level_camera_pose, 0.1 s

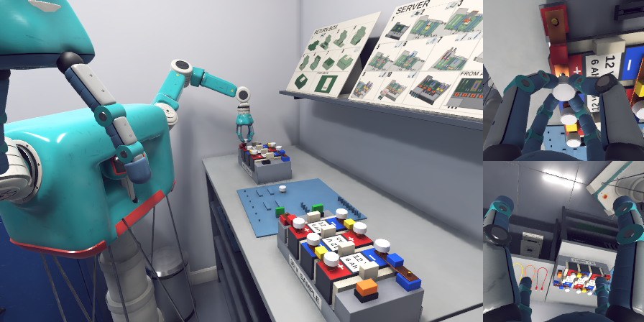R -150 65 208, 0 100 0, 27 0 96, 126, tips 0 -73 123, 72 0 123, 0 72 123, -72 0 123. L -3 333 1289, 0 100 0, 60 0 80, 20, tips 0 18 123, 17 0 123, 0 -16 123, -17 0 123. Base. Camera 1341, -2 32 95, 100 7 0
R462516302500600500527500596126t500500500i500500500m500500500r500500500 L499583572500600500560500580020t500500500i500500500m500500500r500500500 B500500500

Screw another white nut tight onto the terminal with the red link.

L499584572499600500560500580005t500489495i485500492m500517492r517500491
